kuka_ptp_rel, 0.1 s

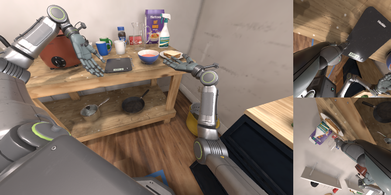R joints 52 -12 87 54 -50 137, 757 166 131, 26 64 72, 43 60 -68, 41, tips 81 105 103, 39 158 129, 7 169 134, -25 159 128, -55 132 114. L joints 30 89 88 129 -106 128, 506 509 96, 19 -94 -27, 18 -24 95, 28, tips 82 -105 103, 36 -146 135, 6 -155 144, -23 -146 137, -52 -123 119. Torso joints 447. Camera 128 43 303, 66 35 -67, 47 -89 0

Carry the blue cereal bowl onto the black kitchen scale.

R: GRIP(41.4)
L: PTP_REL {A1 1.28, A2 -1.17, A3 0.00, A4 -0.88, A5 -0.68, A6 1.10}
L: GRIP(27.2)
